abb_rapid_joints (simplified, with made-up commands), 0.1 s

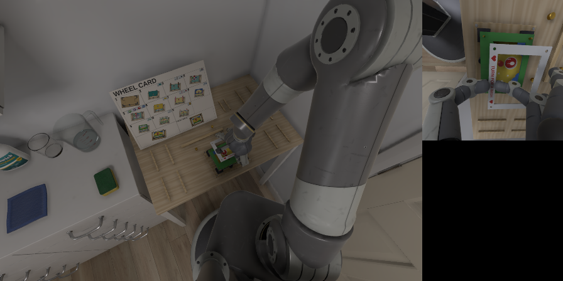R joints -18 29 16 137 -36 16 12, 366 201 74, 4 3 -100, 69 73 4, 7, tips 0 -17 158, 30 114 165, 0 13 160, -30 115 165. Torso joints 831. Base. Head 20 62. Camera 0 179 861, 44 16 -88, 35 -94 0
MoveAbsJ [-18.2,28.9,15.8,137.4,-35.6,16.3,11.8], v10, fine, tool0;
g_MoveTo 6.7;
Set_thumb [0.0,-17.0,157.6];
Set_index [30.3,113.7,165.2];
Set_middle [0.0,13.0,160.3];
Set_ring [-30.3,114.8,165.2];
Set_torso [831.0];
Set_base [0.0,0.0,0.0];
Set_head [20.3,62.2];

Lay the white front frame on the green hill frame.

MoveAbsJ [-22.4,28.9,13.1,140.1,-35.7,13.0,15.8], v200, fine, tool0;
g_MoveTo 3.6;
Set_thumb [0.0,-16.0,156.9];
Set_index [30.3,113.4,165.4];
Set_middle [0.0,10.7,158.8];
Set_ring [-30.3,114.7,165.3];
Set_base [-0.1,0.0,0.0];
